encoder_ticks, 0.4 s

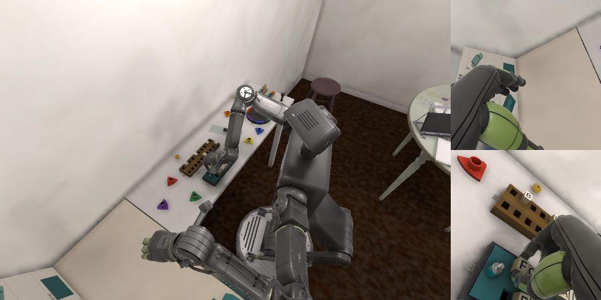R joints 106 11 -118 113 -121 80 -55, 446 -18 47, 3 0 -100, 96 -27 3, 6, tips 16 31 124, 16 60 125, 7 45 63, -10 43 56, -22 42 51. L joints 29 109 7 94 109 -87 6, 350 491 380, 0 0 -100, -100 0 0, 96, tips 15 12 123, 21 -106 124, 4 -106 125, -13 -107 122, -28 -104 102. Torso joints 346. Base. Camera 131 643 1087, 21 -60 -77, -94 -33 0
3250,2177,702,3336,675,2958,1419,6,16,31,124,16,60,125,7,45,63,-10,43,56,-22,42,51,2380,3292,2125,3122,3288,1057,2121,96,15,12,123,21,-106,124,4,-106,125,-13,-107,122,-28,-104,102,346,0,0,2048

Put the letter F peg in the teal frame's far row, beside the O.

3238,2181,714,3337,668,2971,1414,0,18,47,119,19,44,120,7,45,63,-10,42,56,-22,42,51,2375,3295,2129,3119,3291,1057,2119,96,15,12,123,21,-106,124,4,-106,125,-13,-107,122,-28,-104,102,344,0,0,2048
